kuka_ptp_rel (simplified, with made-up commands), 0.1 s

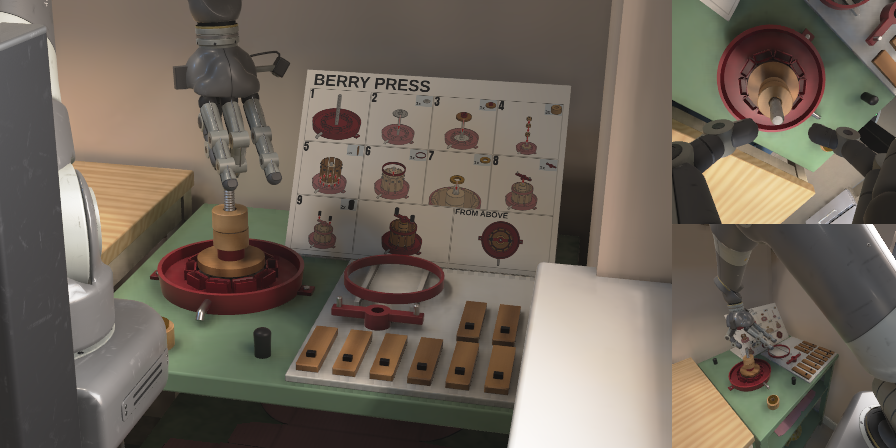R joints -35 36 -48 92 1 80 105, 618 -1 184, -8 -7 -99, -81 -57 10, 51, tips 0 -39 161, 30 125 157, 0 35 162, -30 124 158. Torso joints 694. Base. Camera -818 -510 683, 91 22 -36, 24 -97 1

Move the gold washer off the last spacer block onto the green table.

PTP_REL {A1 -2.05, A2 -2.05, A3 -0.68, A4 4.00, A5 0.44, A6 -2.71, A7 1.25}
GRIP(39.8)
SET_middle({middle_x 0.0, middle_y 0.0, middle_z -1.4})
